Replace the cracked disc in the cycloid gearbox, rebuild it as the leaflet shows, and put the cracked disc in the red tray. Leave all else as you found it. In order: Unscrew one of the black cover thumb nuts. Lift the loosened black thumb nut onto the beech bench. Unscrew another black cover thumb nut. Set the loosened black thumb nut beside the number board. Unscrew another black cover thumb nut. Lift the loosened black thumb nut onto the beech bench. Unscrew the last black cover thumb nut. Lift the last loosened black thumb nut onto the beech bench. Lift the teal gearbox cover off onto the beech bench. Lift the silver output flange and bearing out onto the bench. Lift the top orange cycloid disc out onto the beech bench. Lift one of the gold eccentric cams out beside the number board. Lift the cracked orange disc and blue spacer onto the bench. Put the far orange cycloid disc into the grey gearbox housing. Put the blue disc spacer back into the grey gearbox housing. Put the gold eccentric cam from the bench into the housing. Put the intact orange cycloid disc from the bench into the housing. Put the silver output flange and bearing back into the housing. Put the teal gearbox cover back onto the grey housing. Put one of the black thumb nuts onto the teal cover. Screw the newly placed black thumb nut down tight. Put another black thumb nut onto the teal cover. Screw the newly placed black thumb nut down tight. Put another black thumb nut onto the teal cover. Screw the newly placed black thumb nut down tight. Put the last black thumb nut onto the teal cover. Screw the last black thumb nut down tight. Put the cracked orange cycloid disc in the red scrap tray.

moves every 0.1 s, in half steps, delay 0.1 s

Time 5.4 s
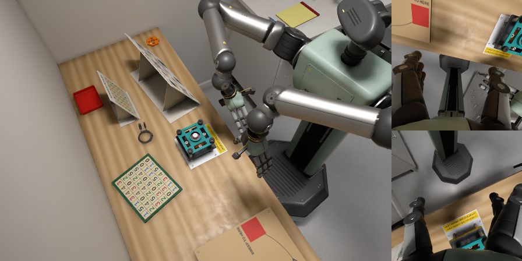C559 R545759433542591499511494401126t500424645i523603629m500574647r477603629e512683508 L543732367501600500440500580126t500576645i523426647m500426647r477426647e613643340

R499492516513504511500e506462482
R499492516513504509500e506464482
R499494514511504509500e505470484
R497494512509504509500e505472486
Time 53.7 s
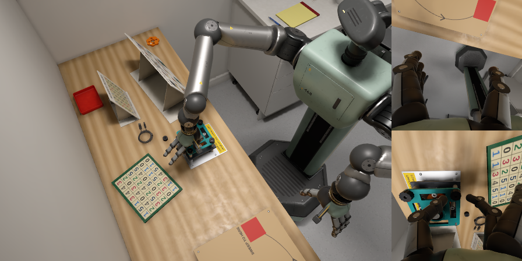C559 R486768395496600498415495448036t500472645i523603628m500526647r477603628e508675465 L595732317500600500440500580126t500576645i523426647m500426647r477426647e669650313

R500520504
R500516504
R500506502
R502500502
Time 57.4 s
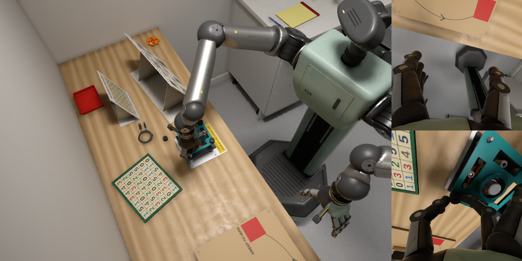C559 R486771396502600505540495591020t500478643i523603628m500515646r477603628e511671457 L595732317500600500440500580126t500576645i523426647m500426647r477426647e669650313

R502496502498384500500
R502498502498386500500t500501502m500497500e498502504
R504496502500388502500t500501503m500495500e497504506
R504498502500388502500t500502504m500492499e497504508
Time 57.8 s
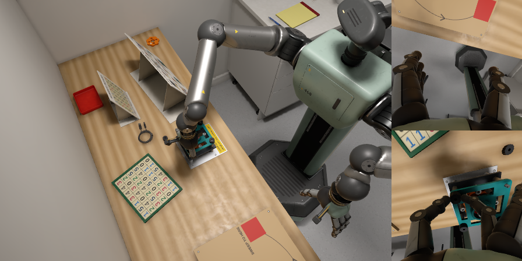C559 R485771396498600505457494590020t500478644i523603628m500516647r477603628e512670457 L595732317500600500440500580126t500576645i523426647m500426647r477426647e669649313

R500498500500386500500t500504503m500489498
R500498498498392500500t500505501m500487496
R502500498498434500500t500507498m500486494
R502500498500474500500t500507495m500485493
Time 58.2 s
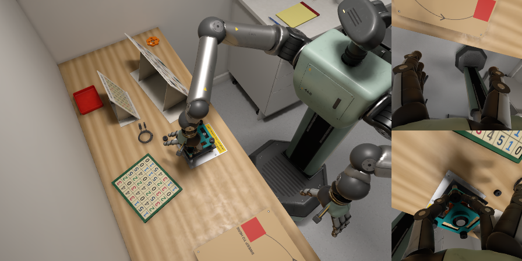C559 R485770396494600502405494531020t500478648i523603628m500515648r477603628e512668459 L595732317500600500440500580126t500576645i523426647m500426647r477426647e669650313

Rt500506492
R502500498t500503492m500485493
Rt500503495m500488495
Rt500502501m500497499
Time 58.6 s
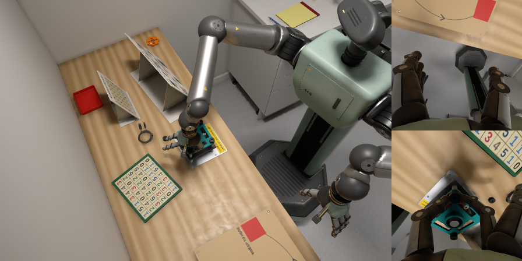C559 R485771396494600502402494519019t500477644i523603628m500514647r477603628e512668459 L595732317500600500440500580126t500576645i523426647m500426647r477426647e669650313

R506496499498508500500t500501504m500502501
R504494498498550500500m500502501
R502494500500594500500t500500502m500501500
R502494502500612498500t500499501m500501500
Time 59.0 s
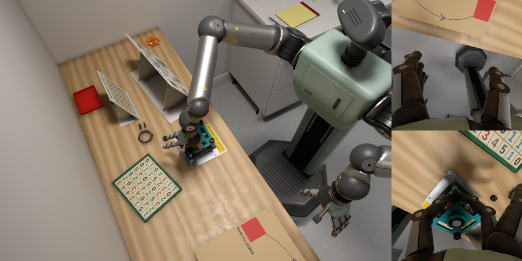C559 R485770396494600502406494534023t500476646i523603628m500517648r477603628e512669460 L595732317500600500440500580126t500576645i523426647m500426647r477426647e669650313

R502494502500618500500t500497500m500502500
R502496504500616500500t500495499m500507499
R504498504500616500500t500493499m500509499e495518491
R504498502500618500500t500496499e499508490
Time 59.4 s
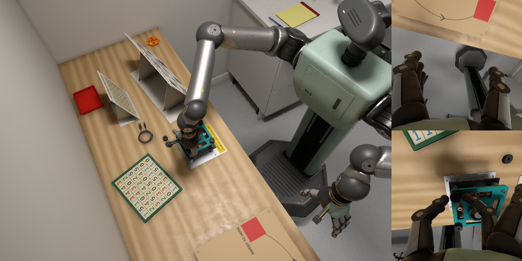C559 R486770396498600505463494593027t500474646i523603628m500519648r477603628e510674459 L595732317500600500440500580126t500576645i523426647m500426647r477426647e669650313

R504498500502616500500t500499499e503500488
R504498502502616500500t500501499e501502494
R504498500500616500500m500500499e498504500
R502498502500616500500m500499500e497506506
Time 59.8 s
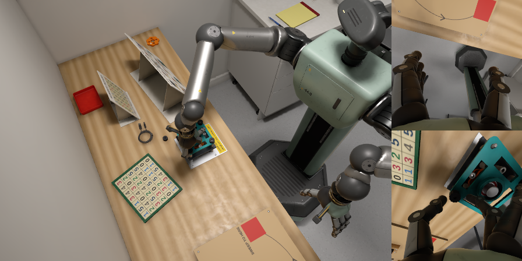C559 R486770396502600506548494587038t500471645i523603628m500527647r477603628e510675458 L595732317500600500440500580126t500576645i523426647m500426647r477426647e669650313

R502498502500616500500
R502498500500618500500e495510510
R502500500500616500500
R502498500500618500500e493516513
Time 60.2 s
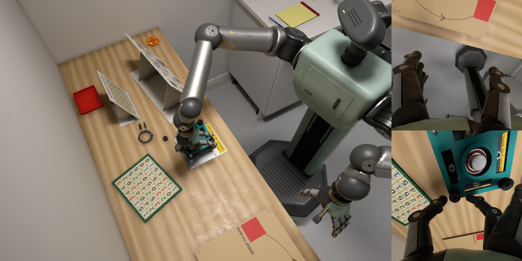C559 R487770396505600502598495519036t500472645i523603628m500526647r477603628e509677461 L595732317500600500440500580126t500576645i523426647m500426647r477426647e669650313

R502498500500616500500e497506510
R498496500500618500500
R500498500500616500500e495514510
R500500502500614500500e497504506
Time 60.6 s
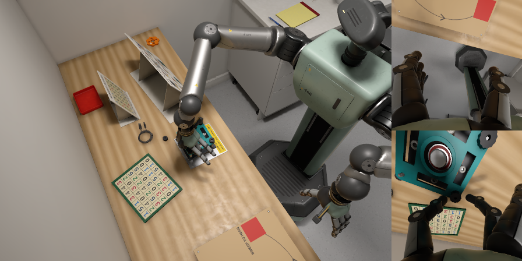C559 R486769395503600497578496437036t500472645i523603628m500526647r477603628e507679465 L595732317500600500440500580126t500576645i523426647m500426647r477426647e669650313

R500500502500610500500e500500504
R500498502500614500500e500500502
R502498500500616500500e500500498
R500500500500616500500e503494494
